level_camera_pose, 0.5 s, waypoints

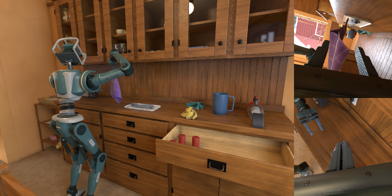R -341 5 1639, -25 61 75, 82 -28 50, 2. L -545 262 1778, 79 30 -53, 54 5 84, 56. Base. Camera 599, -1 20 98, 100 3 0
R415501660475561575582472550002 L364565695579530447554505584056 B500500500

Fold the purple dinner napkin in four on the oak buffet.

R408504665475561575582472550003 L364566694582508444556499583056
